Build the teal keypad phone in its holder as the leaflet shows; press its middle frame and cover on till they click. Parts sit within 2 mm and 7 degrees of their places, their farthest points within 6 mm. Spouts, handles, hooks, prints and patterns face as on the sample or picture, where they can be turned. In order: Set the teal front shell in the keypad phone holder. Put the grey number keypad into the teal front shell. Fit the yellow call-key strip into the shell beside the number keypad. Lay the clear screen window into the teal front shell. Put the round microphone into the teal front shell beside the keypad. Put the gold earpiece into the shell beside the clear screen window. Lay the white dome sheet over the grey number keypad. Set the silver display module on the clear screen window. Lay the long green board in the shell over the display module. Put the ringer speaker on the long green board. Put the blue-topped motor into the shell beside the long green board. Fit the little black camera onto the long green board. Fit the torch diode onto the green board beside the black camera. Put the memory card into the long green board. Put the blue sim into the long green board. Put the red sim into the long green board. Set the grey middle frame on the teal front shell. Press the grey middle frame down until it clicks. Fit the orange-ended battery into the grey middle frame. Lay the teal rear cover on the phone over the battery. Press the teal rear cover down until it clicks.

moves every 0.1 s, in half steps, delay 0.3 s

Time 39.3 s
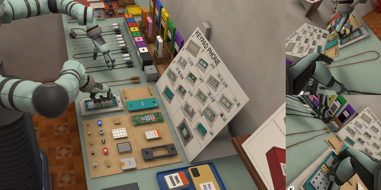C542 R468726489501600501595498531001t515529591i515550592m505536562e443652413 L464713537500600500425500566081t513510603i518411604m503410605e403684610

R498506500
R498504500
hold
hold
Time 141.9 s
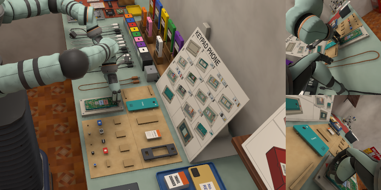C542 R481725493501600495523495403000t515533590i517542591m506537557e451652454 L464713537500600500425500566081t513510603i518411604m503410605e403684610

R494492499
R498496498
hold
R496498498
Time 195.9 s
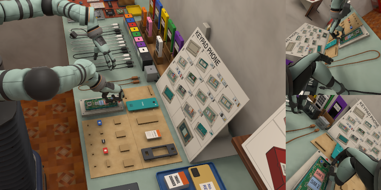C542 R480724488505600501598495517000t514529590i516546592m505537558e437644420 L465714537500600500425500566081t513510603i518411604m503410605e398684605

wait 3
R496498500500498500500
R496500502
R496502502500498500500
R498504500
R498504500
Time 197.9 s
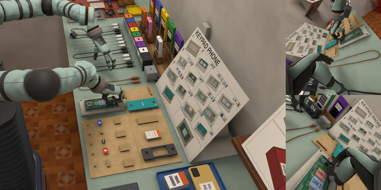C542 R480726488505600501598495519000t515529590i515547592m505537558e437645420 L465714537500600500425500566081t513510603i518411604m503410605e398684605

Ri500503500
Rt500501500i500503500m500500502
Rt500501500
Rm500500504
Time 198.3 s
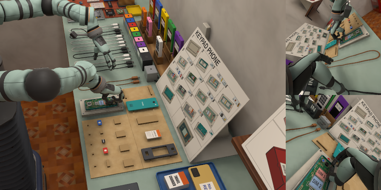C542 R480726488505600501598495519002t515528590i515548592m505537558e437645420 L465714537500600500425500566081t513510603i518411604m503410605e398684605

R498494500
R498490500
R498484498
R498480496
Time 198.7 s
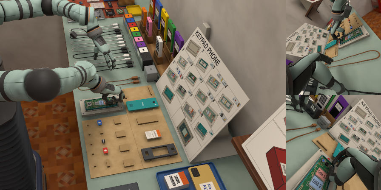C542 R480726488505600501598495519002t515528590i515550592m505536561e437645420 L465714537500600500425500566081t513510603i518411604m503410605e398684605

R499480492
R501484488
R499488490
hold
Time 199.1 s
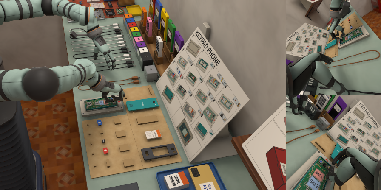C542 R480723487505600501598495519002t515528590i515550592m505537562e436644419 L465714537500600500425500566081t513510603i518411604m503410605e398684605

R498496498
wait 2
R498502504498496502500
R497508508498494504500
R497510508499494506500
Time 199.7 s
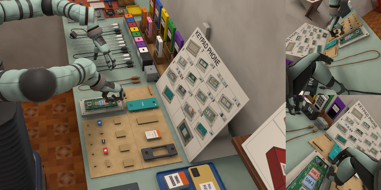C542 R480721486505600501598495519002t515528590i515550592m505537562e435643418 L465714537500600500425500566081t513510603i518411604m503410605e398684605

R497508508499492506500
R498504504
hold
hold
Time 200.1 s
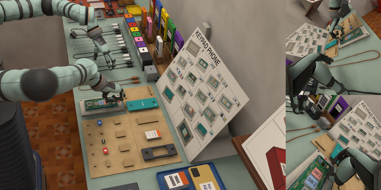C542 R480724488501600500597499523002t515528590i515550592m505537562e436644419 L465714537500600500425500566081t513510603i518411604m503410605e398684605

hold
R496502500
R496506500
R498504500
R498502500
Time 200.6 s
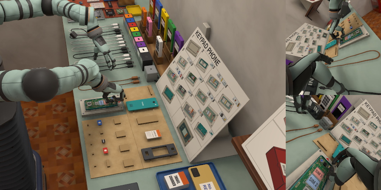C542 R480724488501600500597500524002t515528590i515550592m505537562e436645419 L465714537500600500425500566081t513510603i518411604m503410605e398684605

hold
hold
R500496500
hold
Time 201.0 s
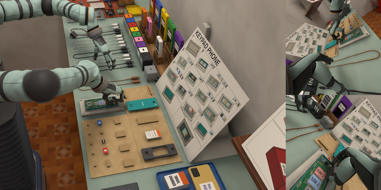C542 R480726488500600500597500524002t515528590i515550592m505537562e437645420 L465714537500600500425500566081t513510603i518411604m503410605e398684605

R500498500
R500498500
hold
R498496500
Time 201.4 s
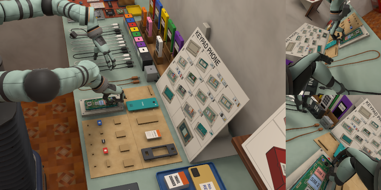C542 R480726488500600500597500524002t515528590i515550592m505537562e437645420 L465714537500600500425500566081t513510603i518411604m503410605e398684605

hold
R496496500
R496492500
R500486498
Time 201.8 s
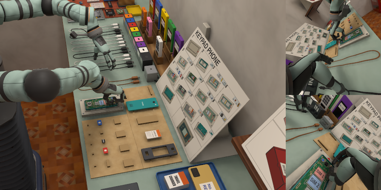C542 R480726488500600500597500524002t515528590i515550592m505537562e437645420 L465714537500600500425500566081t513510603i518411604m503410605e398684605

R501478492
R501472486
R501480488
hold
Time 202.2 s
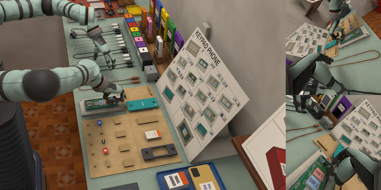C542 R481724487501600500597500524002t515528590i515550592m505537562e436644419 L465714537500600500425500566081t513510603i518411604m503410605e398684605

hold
hold
hold
R492492481t500498500i499503500
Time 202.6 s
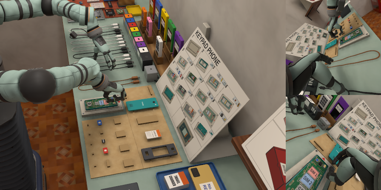C542 R481721486500600500597500524002t515528590i515550592m505537562e435643417 L465714537500600500425500566081t513510603i518411604m503410605e398684605

R488486455500502500500
R486488427
R482494407500502498500
R479498399t500499500
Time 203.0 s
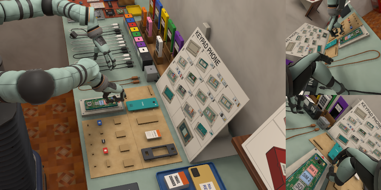C542 R480720481501600500597499524004t515527590i515552592m505537562e433643413 L465714538500600500425500566081t513510603i518411604m503410605e398684605

R479498397500502500500
R481500399500502500500e435510427
R481504403500502498500e436512439
R483512425
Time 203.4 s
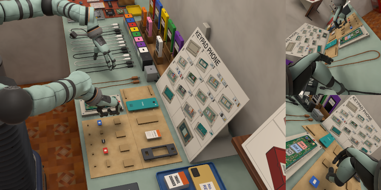C542 R476720460502600501597498523006t515526590i515553592m505537562e420645394 L465714537500600500425500566081t513510603i518411604m503410605e398684605

R487518449
R496510474
R497502494
R498496502500502500500
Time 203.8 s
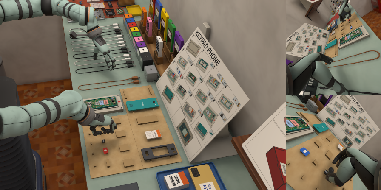C542 R473723443503600501598497522006t515526590i515553592m505537562e408648383 L465714537500600500425500566081t513510603i518411604m503410605e398684605

hold
hold
hold
hold
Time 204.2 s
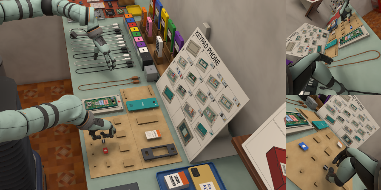C542 R473724442503600501598497521006t515526590i515553592m505537562e408648382 L465714537500600500425500566081t513510603i518411604m503410605e398684605

hold
R498496502
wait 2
R497508506
R495520508
R497520506
R498514502
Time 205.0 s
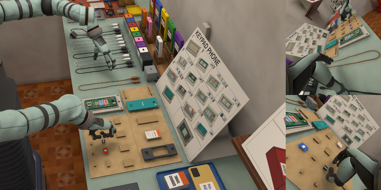C542 R473725442503600501598497521006t515526590i515553592m505537562e409648383 L465714537500600500425500566081t513510603i518411604m503410605e398684605

R498508500
R498502500
R496498502
R496498502
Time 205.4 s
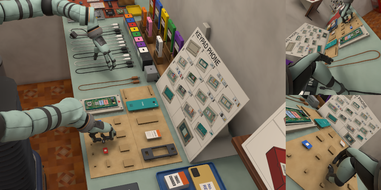C542 R473729443502600501598497521006t515526590i515553592m505537562e411649384 L465714537500600500425500566081t513510603i518411604m503410605e398684605

hold
hold
Rt500503500i500497500
Rt500505500i501495500
Ri501495500
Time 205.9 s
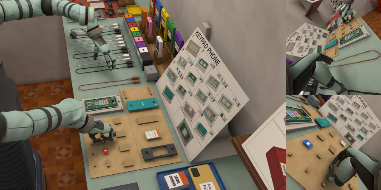C542 R473729443503600501598497521006t515526590i515553592m505537562e411649384 L465714537500600500425500566081t513510603i518411604m503410605e398684605

Ri501495499
Rt500497500i500498499
Rt500500499i500497498
Rt500502498i500497498m500500497
Ri501496499
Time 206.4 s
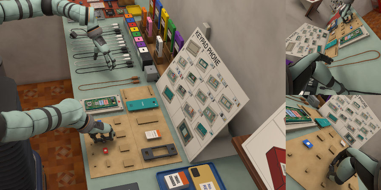C542 R473729443503600501598497521001t514529591i516549592m505537562e411649384 L465714537500600500425500566081t513510603i518411604m503410605e398684605

hold
Rt501504499m500500497
hold
Rm500500497
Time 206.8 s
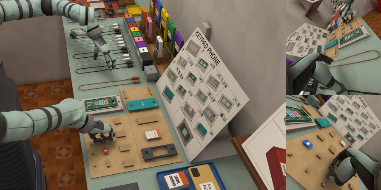C542 R473729443503600501598497521001t514528590i516548592m505537559e411649384 L465714537500600500425500566081t513510603i518411604m503410605e398684605

R498492500
R498490500
R498484502
R496474504
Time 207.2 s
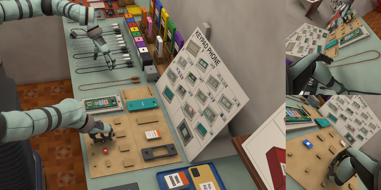C542 R473729443503600501598497521001t515528591i516547592m505537556e411649384 L465714537500600500425500566081t513510603i518411604m503410605e398684605

R494464521
R488458543500500498500
R482470574
R478486596
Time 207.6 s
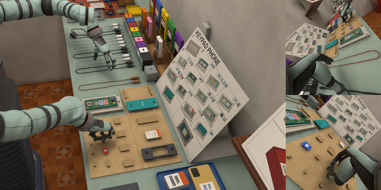C542 R473725444503600501598497521001t515528591i516547592m505537556e410648384 L465714537500600500425500566081t513510603i518411604m503410605e398684605

R475494605
R475498605500500498500
R475502605
R475508601e561492597
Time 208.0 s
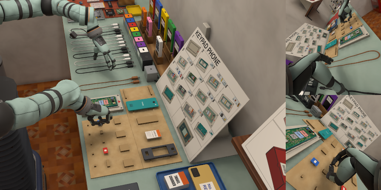C542 R469720461503600501598497521001t515528591i516547592m505537556e421645395 L465714537500600500425500566081t513510603i518411604m503410605e398684605

R481516578502500498500
R487520553
R492512527
hold
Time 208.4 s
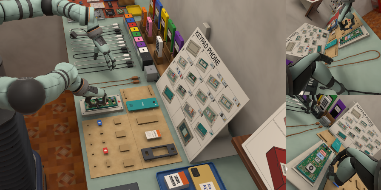C542 R464722483504600500598496521001t515528591i516547592m505537556e434643414 L465714537500600500425500566081t513510603i518411604m503410605e398684605

hold
hold
hold
hold
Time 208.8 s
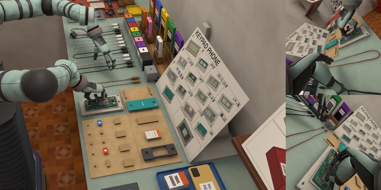C542 R463725488505600501598495521001t515528591i516547592m505537556e436644418 L465714537500600500425500566081t513510603i518411604m503410605e398684605

R498498498
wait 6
R498498498500506500500
R498500498500510500500
R498502500
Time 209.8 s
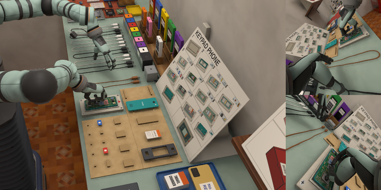C542 R463725488505600501598495521001t515528591i516547592m505537556e436644418 L465714537500600500425500566081t513510603i518411604m503410605e398684605

R498504500500502500500
hold
hold
hold
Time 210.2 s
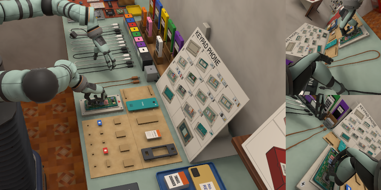C542 R463726488505600501599495516001t515528591i516547592m505537556e436645419 L465714537500600500425500566081t513510603i518411604m503410605e398684605

R498496500
R498494500498498500500
R498496500
hold
R498498500
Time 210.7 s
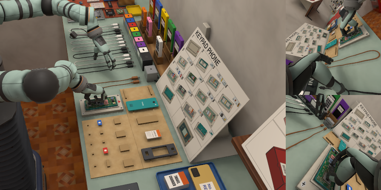C542 R463726488505600500598495517001t515528591i516547592m505537556e436645419 L465714537500600500425500566081t513510603i518411604m503410605e398684605

R498498500
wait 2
Rt500502499i500497498
Rt500501500i500499500
Rt500499500i500501500
Rt500499500i500502500
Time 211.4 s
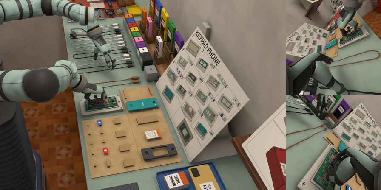C542 R463726488505600500598495517001t515528591i516547592m505537556e436645419 L465714537500600500425500566081t513510603i518411604m503410605e398684605

Rt500498500
Rt500499500i500503500m500500503
Rt500501500i499502500m500500505
hold
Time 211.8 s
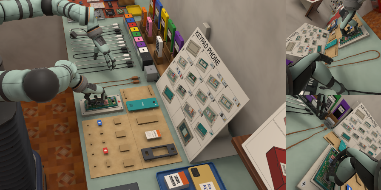C542 R463726488505600500598495517002t515527591i516548592m505537556e436645419 L465714537500600500425500566081t513510603i518411604m503410605e398684605

hold
R498492500m500500502
R498486498
R498482496
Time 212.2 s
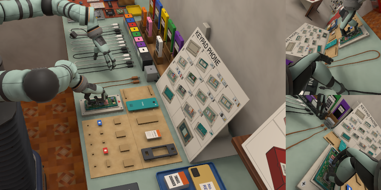C542 R463726488505600500598495517003t515528591i515551592m505536560e437645419 L465714537500600500425500566081t513510603i518411604m503410605e398684605

R498480496m500500501
R499482492
R501486488
hold
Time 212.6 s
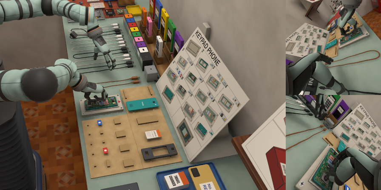C542 R463724488505600500598495517003t515528591i515551592m505536562e435643418 L465714537500600500425500566081t513510603i518411604m503410605e398684605

R500496496
hold
R498496500
hold
